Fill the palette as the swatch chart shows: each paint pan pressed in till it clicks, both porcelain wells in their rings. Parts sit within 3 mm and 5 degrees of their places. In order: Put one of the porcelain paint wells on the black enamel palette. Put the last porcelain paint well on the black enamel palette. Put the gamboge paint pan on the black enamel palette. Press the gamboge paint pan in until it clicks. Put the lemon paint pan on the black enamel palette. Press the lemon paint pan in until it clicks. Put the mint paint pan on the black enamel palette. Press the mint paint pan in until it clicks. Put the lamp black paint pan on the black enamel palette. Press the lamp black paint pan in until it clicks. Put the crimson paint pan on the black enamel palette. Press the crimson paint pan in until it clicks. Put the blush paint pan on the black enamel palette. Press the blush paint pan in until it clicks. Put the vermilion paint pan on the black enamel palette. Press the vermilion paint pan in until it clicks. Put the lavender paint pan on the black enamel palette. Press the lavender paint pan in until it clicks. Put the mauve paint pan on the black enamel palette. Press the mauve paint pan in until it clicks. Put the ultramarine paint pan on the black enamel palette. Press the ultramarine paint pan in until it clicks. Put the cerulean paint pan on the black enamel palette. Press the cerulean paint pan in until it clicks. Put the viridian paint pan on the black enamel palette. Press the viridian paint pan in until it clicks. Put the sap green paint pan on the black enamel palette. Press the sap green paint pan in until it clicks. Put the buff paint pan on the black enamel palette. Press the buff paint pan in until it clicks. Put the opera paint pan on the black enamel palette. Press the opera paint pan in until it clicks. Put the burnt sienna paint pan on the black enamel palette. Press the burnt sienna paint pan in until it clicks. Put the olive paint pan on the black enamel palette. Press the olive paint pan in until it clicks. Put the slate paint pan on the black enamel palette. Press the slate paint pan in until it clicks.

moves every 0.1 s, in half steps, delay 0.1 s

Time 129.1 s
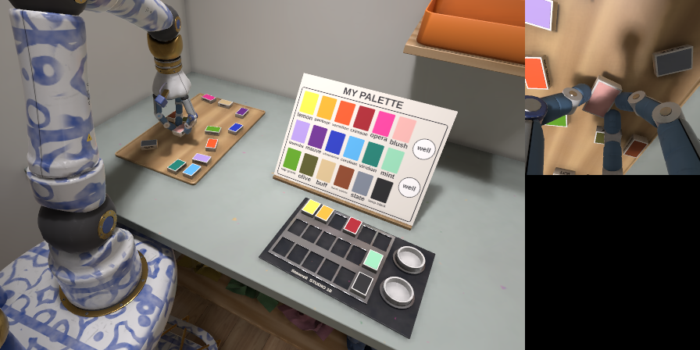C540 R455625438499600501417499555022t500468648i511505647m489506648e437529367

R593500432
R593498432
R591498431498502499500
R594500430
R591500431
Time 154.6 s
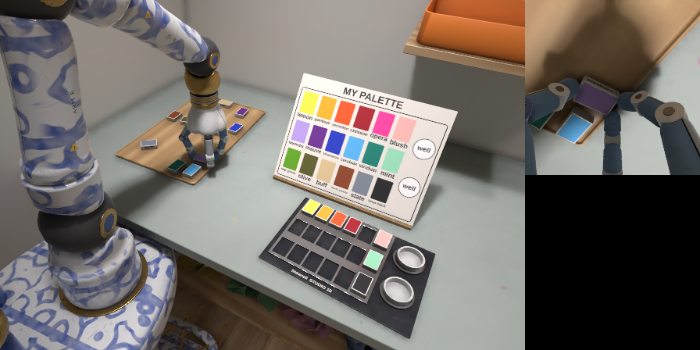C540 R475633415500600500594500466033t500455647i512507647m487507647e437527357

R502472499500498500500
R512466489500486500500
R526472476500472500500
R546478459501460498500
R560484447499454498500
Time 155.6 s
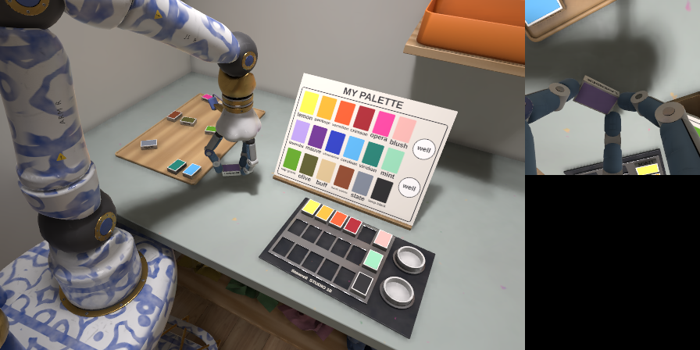C540 R498625395501600502597499524034t500455647i512508647m487508647e439526350

R579500430499450498500
R577502431499450498500
R577502431499448498500
R571506438501450498500
R563510444501452498500
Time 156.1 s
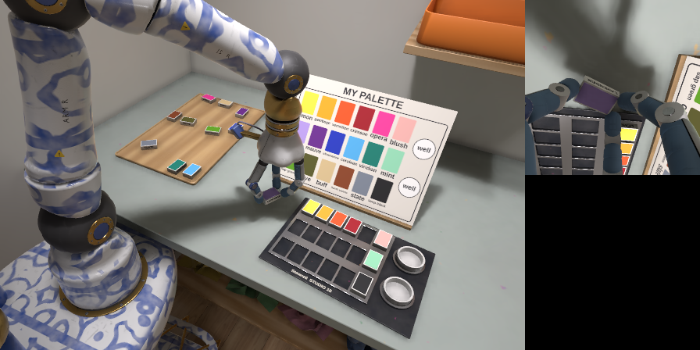C540 R516625379500600503579498561033t500455647i512508647m487508647e445528356

R548514458501458498500
R531514474499466498500
R514510488498480499500
hold
R500500500
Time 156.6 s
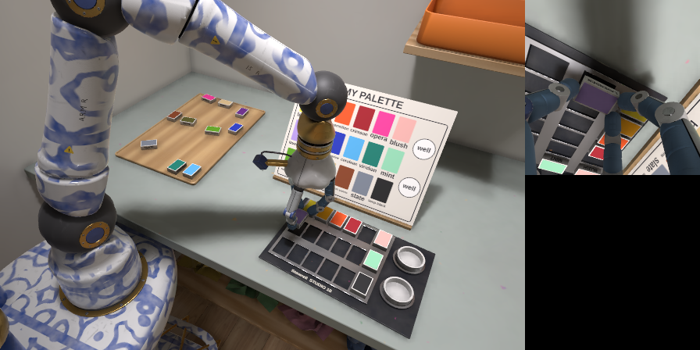C540 R527628369499600504555497584033t500455647i512508647m487508647e454530360

hold
hold
R501506498501502498500
R501512496502502499500
R499516498
R498516499
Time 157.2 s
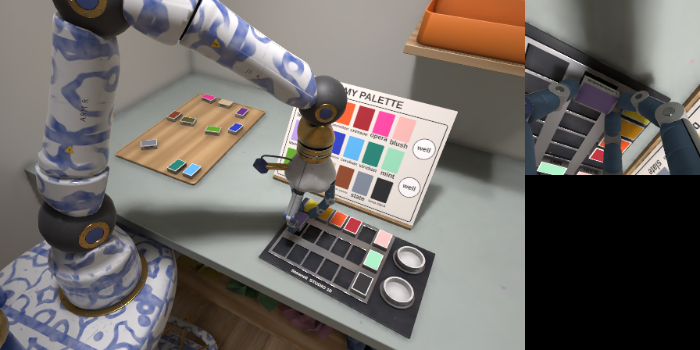C540 R527630369500600505555496583033t500455647i512508647m487508647e455530361

R500512500
R500508500
R500504500
hold
hold
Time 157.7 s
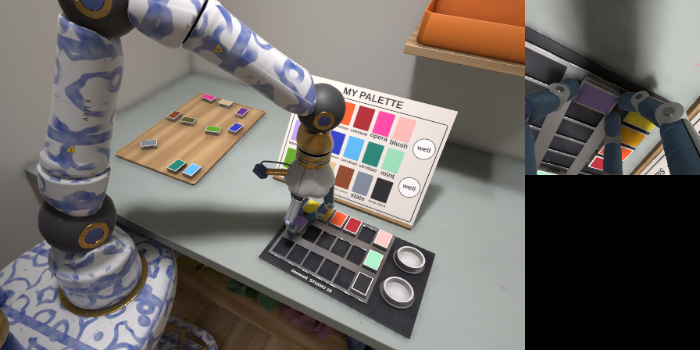C540 R527632369500600505555496583033t500455647i512508647m487508647e456531361

Rt500493501i502500500m499500500
Ri503499500m498500500
Rt500493500
Rt500496500i502500500m498500500
Rt500498499m500500499
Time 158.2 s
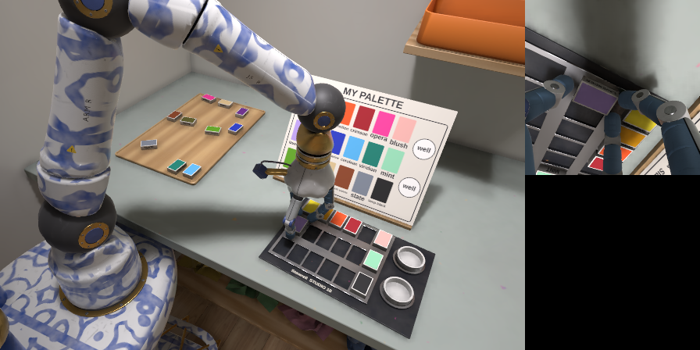C540 R527632369500600505555496583041t500448647i514507647m486508647e456531361

Rt500500499i501501499
Ri499500499
Rm501500500
hold
hold
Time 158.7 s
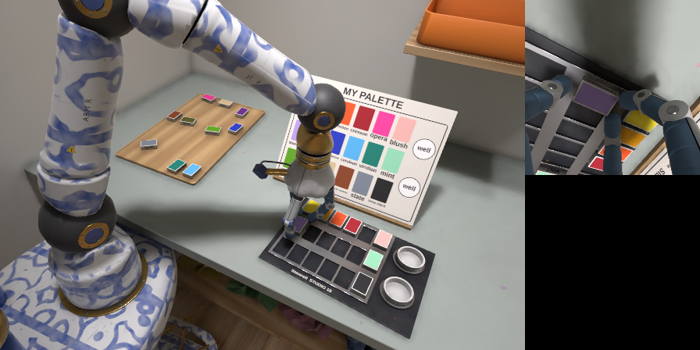C540 R527632369500600505555496583041t500448646i514508647m486508646e456531361

hold
R499498502
R501494502
R503486503
R503480505
R510480516499498496500
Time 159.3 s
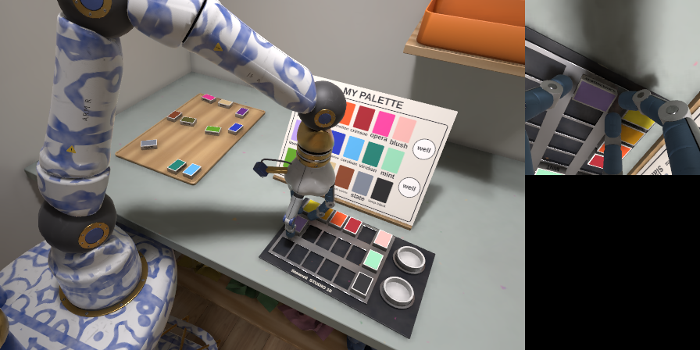C540 R527631369500600505555496583040t500448646i514508646m487508647e455531361

R517486526500498494500
R520494531504500493500
R516500524509500492500
R509508513
R503516505
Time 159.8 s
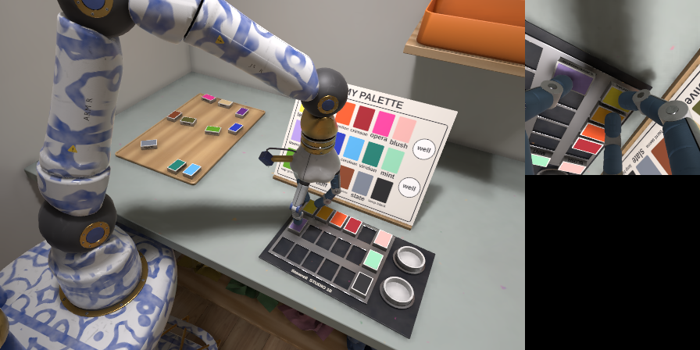C540 R531628375505600507554491583040t500448646i514508646m487508647e455531362

R501520502
R500522500t500500501
Rt500500502
Rt500499503
Rt500498504
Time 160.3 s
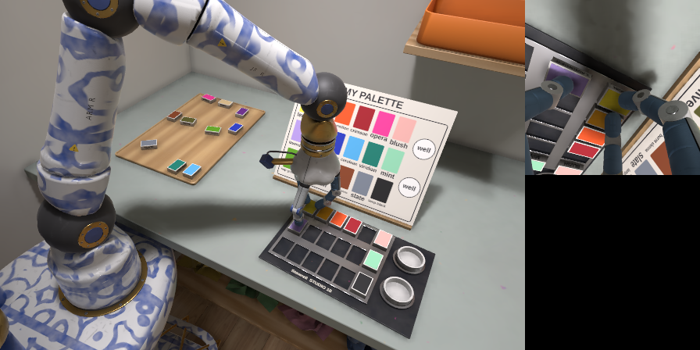C540 R531630375505600506555492583039t500449645i514508646m487508647e456531363

Rt500497504
R499516502507500496500t500501502
R499502502t500500501
R497488503
R482480511
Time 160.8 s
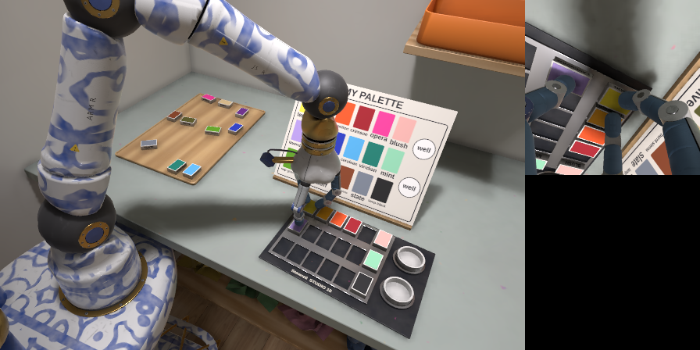C540 R532629375504600506555492583039t500449649i514508646m487508647e455531363

R462478522503498497500
R442486539500498500500
R426492551499496502500
R417496563
R415498569499496502500
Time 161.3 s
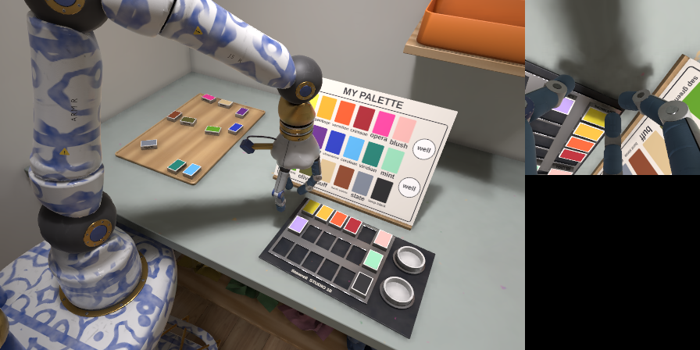C540 R520626383505600507553491584039t500449649i514508646m487508647e447528357

R419498574
R428498574499498504500
R435500577499496504500
R441500578
R448500583499496502500
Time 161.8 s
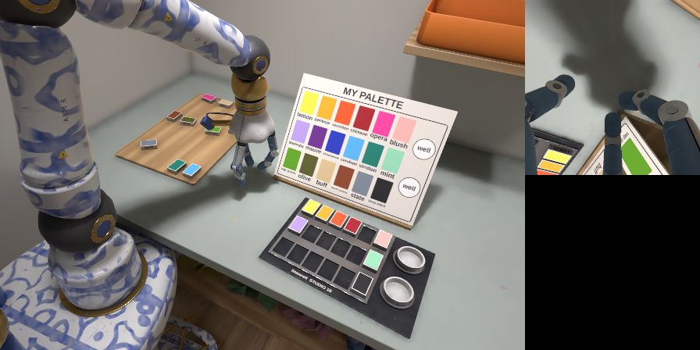C540 R500625402504600506551493586039t500449649i514508646m487508647e440527353

R454500584498496501500
R462502585497496503500
R468500586
R478500589499496502500
R484500589
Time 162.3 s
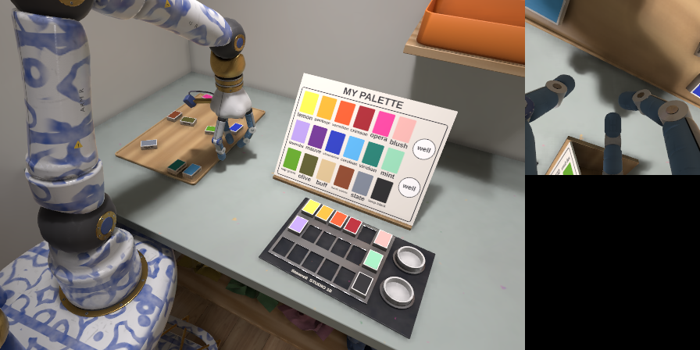C540 R489625424503600503548496587039t500449649i514508646m487508647e441528364

R491500593499496502500e506526571
R497500595e507532575
R504500597500496500500e513536577
R513500598e518544579
R520502600500496500500
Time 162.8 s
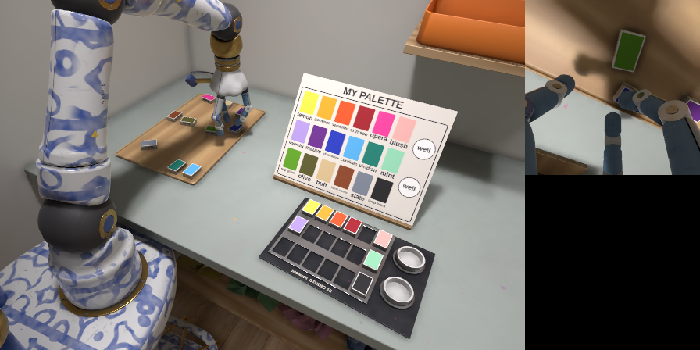C540 R487625451501600501545498589039t500449649i514508646m487508647e444538388

R525504604499496502500
R530506596
R532510583502498501500
R525514562502496501500
R518516543
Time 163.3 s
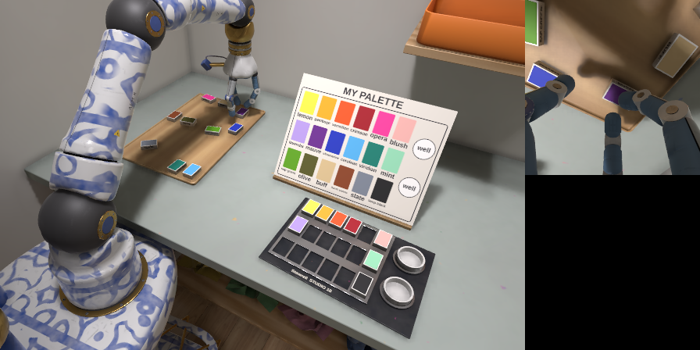C540 R494627476500600500543500590039t500449649i514508646m487508647e454557407

R512510522
R506502508501500498500
hold
hold
hold
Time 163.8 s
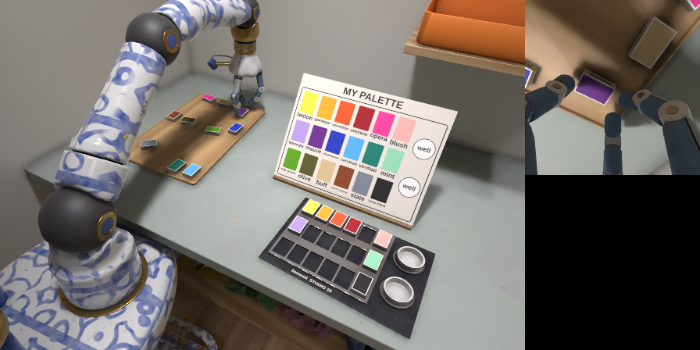C540 R496629480500600500542500591039t500449649i514508646m487508647e455561410

hold
R500506500
R502514499
R502522499
R500524500
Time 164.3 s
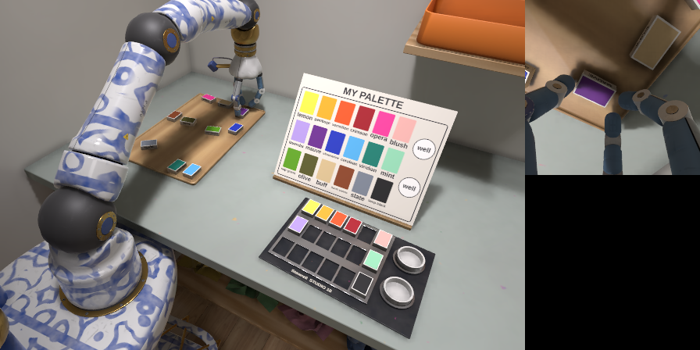C540 R496631480500600500542500591039t500449649i514508646m487508647e455561410

R500516500
R500506500
hold
hold
Rt500507500i498499500m502499500
Rt500504499
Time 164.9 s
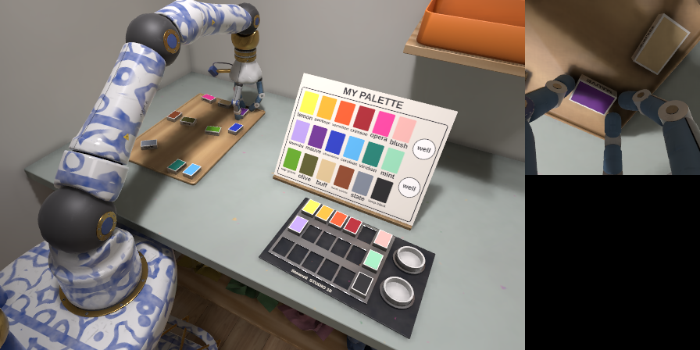C540 R496634480500600500542500591039t500449649i514508646m487508647e455561410

hold
Ri498499500m501498500
Rt500501499m501498500
Rm502498500
Rt500503499i499498500
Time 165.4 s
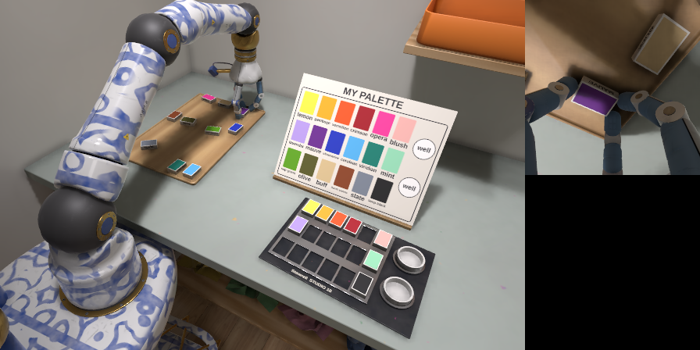C540 R496634480500600500542500591034t500453648i512507647m488507647e455561410

Rt500504499
Rt500506499m502498499
Rt500507499i498497500m503498499
Rt500507499i498497499m503497499
Rt500507499i497496498m503496498
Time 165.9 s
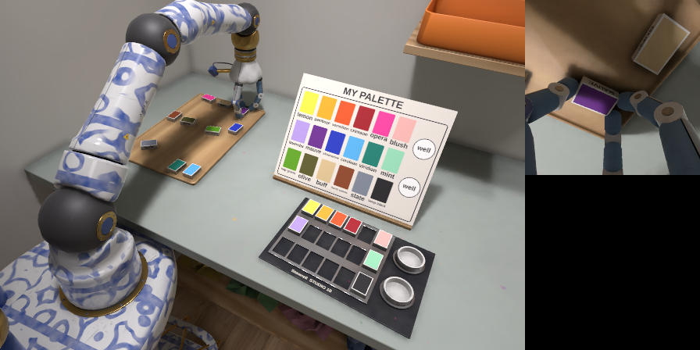C540 R496634480500600500542500591032t500454647i511507648m489507647e455561410

R500498500t500507499i498496498m502496498
R500484500
R499470498
R497468480500502500500
R495472461
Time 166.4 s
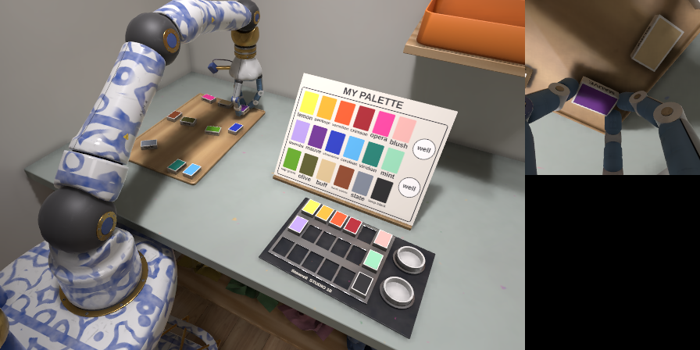C540 R496630479500600500542500591031t500454647i511507647m490507647e455559408

R494478438502504501500
R493484419
R496490403500504500500
R498494395500504500500
R502498394
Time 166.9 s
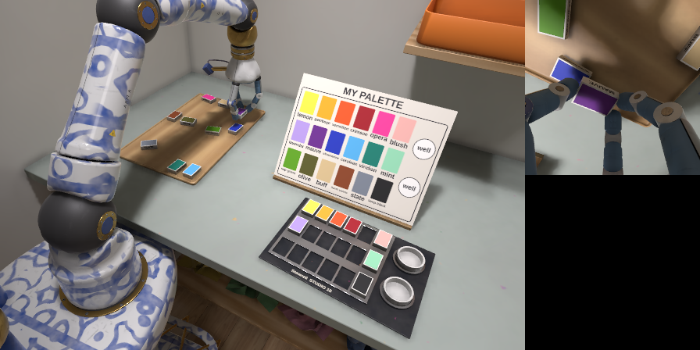C540 R494626462501600502545498589031t500454647i511507647m490507647e450545395

R506498395500502500500
R511498399500504500500
R516498398
R520500399498504499500
R523500401500504500500
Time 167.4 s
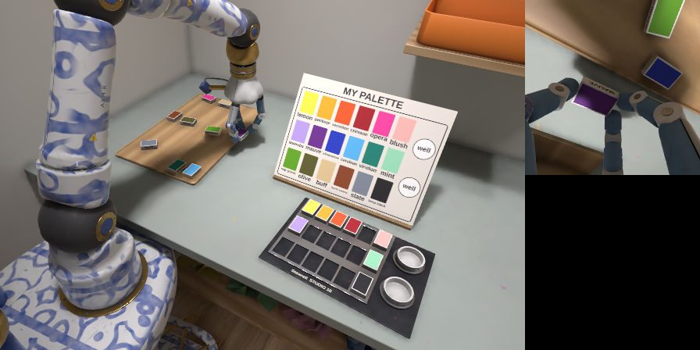C540 R497625432501600503547497588031t500454647i511507647m490507647e445532372

R529500402500504500500
R533500403
R537498405498504499500
R540498408500504500500
R544500409500504500500
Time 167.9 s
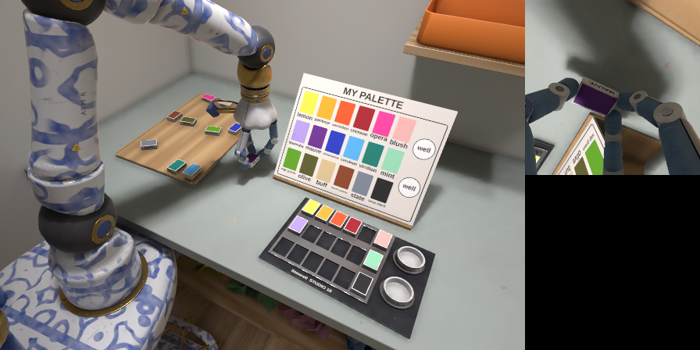C540 R505625407502600504550495586031t500454647i511507647m490507647e444528360

R548500410
R552500409498504499500
R556500410
R562500412501504498500
R564502417501504498500
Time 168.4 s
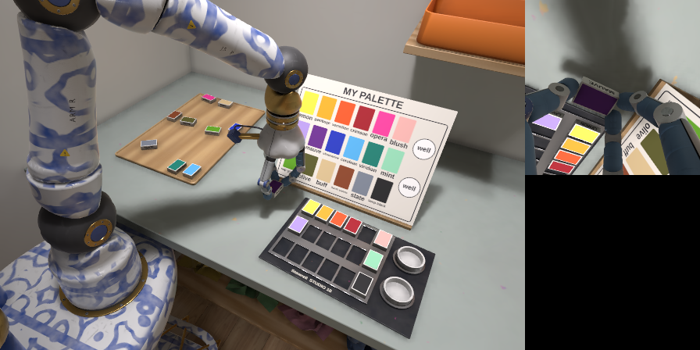C540 R517625385502600505553495585031t500454647i511507647m490507647e446528357

R563506423
R557510434499504498500
R545512449501504498500
R531514465
R515510484
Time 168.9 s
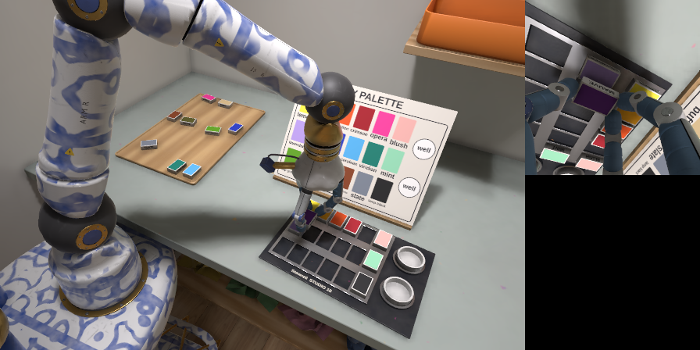C540 R532627367503600506555493583031t500454647i511507647m490507647e456531359

hold
hold
hold
R502506501
R502514501499502502500
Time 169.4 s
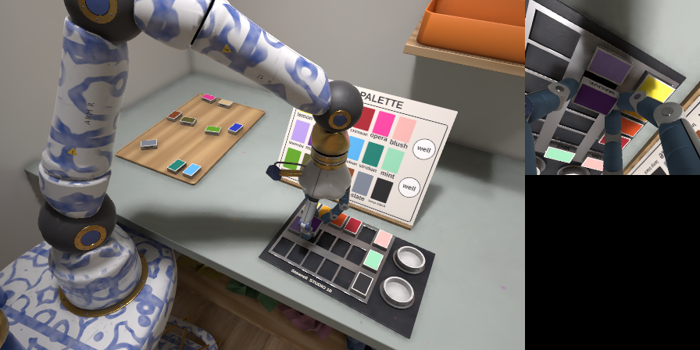C540 R534629364503600506555493583031t500454647i511507647m490507647e458532360

R502518501
R500516500e509504513
R500512500
R499508502
Ri498499499m500499500
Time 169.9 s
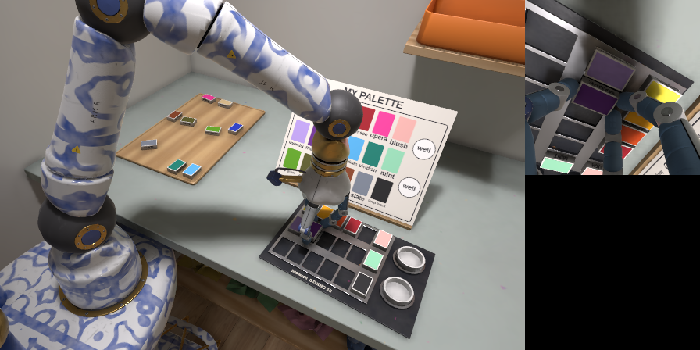C540 R534632365502600506556494582031t500454647i511507647m490507647e460533362

Rt500504500m500498500
Rm501498499
hold
hold
R500502500502498499500
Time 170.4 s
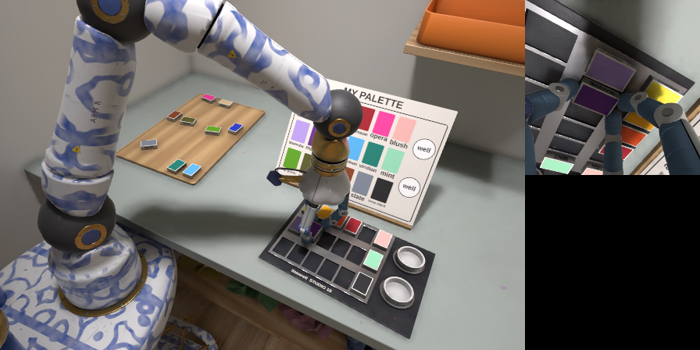C540 R534633364502600505556495583032t500455647i511508647m489507647e460533362

R499500502502496499500
R499502502
R500504500
hold
Rm501498499
Rt500502500
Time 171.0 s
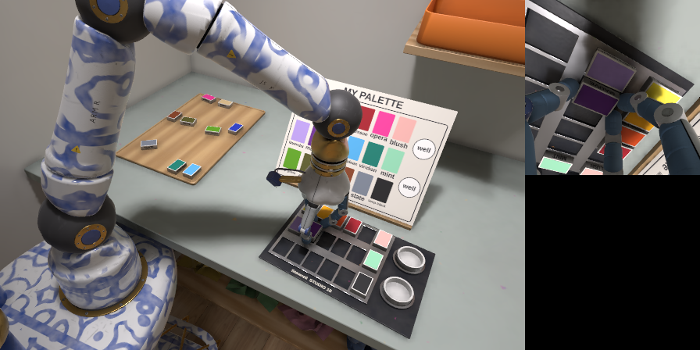C540 R534632365502600505555494583032t500455647i511508647m489508647e460533362

hold
hold
R500500500i498499499
R500496500
R500494500
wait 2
Rm500498500
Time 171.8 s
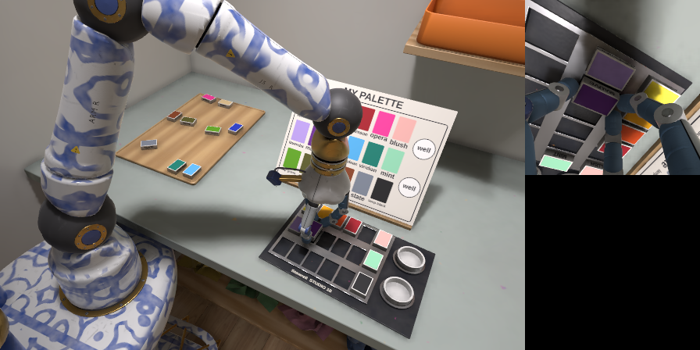C540 R534632365502600506555494583032t500454647i510508647m489507647e460532362

hold
R500502500
R500504500498500499500
R500506500
R499506502
